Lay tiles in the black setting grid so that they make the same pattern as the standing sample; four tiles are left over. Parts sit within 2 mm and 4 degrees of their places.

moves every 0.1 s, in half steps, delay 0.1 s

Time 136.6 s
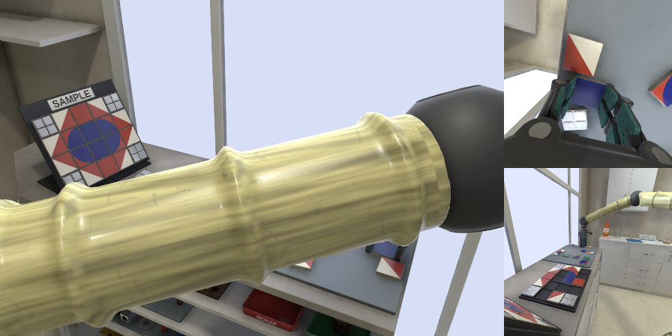C530 R572650431501600499413501549048e538539327

hold
hold
R496488500
R491476503
R462468514e500498500
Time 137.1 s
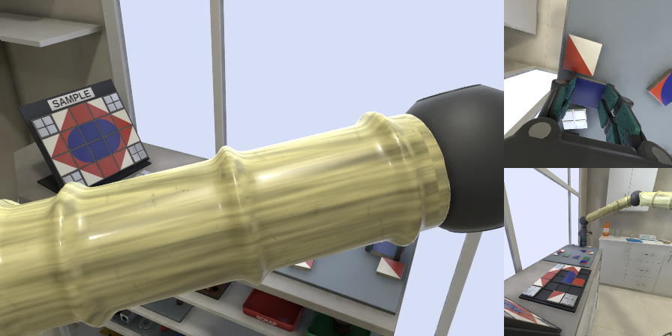C530 R572647431501600500413501549048e538538326

R429468526
R401478539500498500500
R383486547e487478541
R376494550e485480550
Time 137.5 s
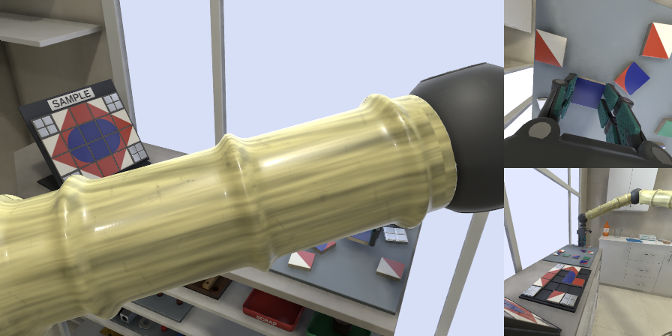C530 R553643439501600500412501548048e535532331

R373496549e483484558
R373496549500498500500e481486558
R375498548e478488561
R378498551501498502500e476488562
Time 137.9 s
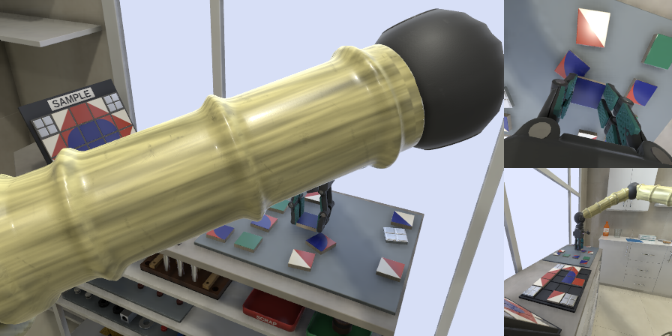C530 R526642450502600499412502548048e529525345

R384500549e474492563
R386502549e470492564
R390504547e466492568
R394506548e460488570
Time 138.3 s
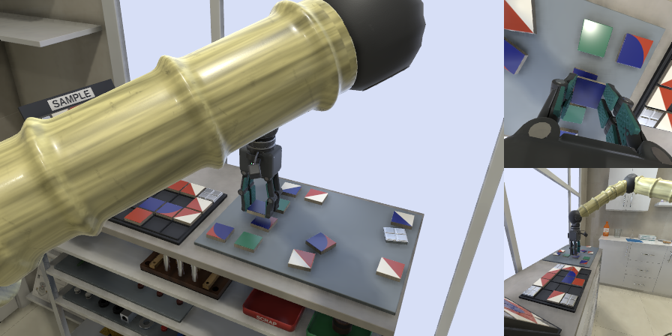C530 R499642461502600499412502547048e521520361

R398506546501498504500e454488572
R390504547e451490574
R379498549500498500500e445490576
R379496549e439490576
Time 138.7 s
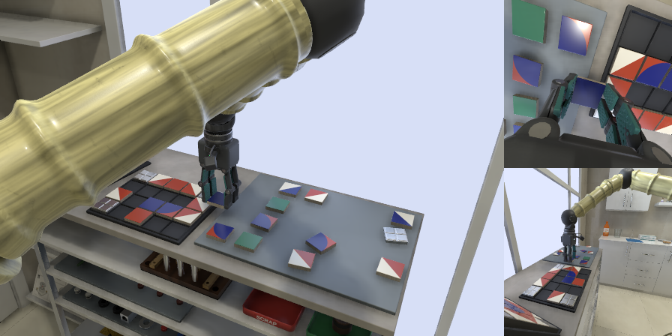C530 R475643472501600499411501546048e510517378

R383498547e439494572
R399498544e444496561
R415502536501498502500e449500553
R432504529
